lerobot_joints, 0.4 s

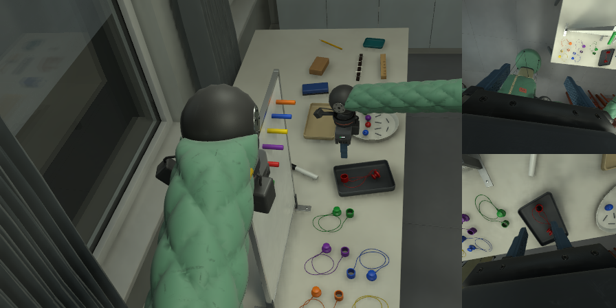R joints 11 96 -26 86 97 -75 -13, 578 -882 166, -1 0 -100, 11 -99 0, 48. L joints 144 18 -97 92 -38 98 -104, 534 -103 775, 0 0 -100, 0 -100 0, 110. Torso joints 658. Camera 315 247 1333, 38 -61 -70, -92 -36 -18
{"right_j1.pos": 10.7, "right_j2.pos": 96.1, "right_j3.pos": -25.9, "right_j4.pos": 86.1, "right_j5.pos": 96.7, "right_j6.pos": -75.4, "right_j7.pos": -13.2, "right_grip.pos": 44, "left_j1.pos": 144.5, "left_j2.pos": 18.0, "left_j3.pos": -96.5, "left_j4.pos": 92.5, "left_j5.pos": -38.0, "left_j6.pos": 98.4, "left_j7.pos": -104.5, "left_grip.pos": 100, "t1.pos": 658.0}

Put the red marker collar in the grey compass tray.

{"done": true}
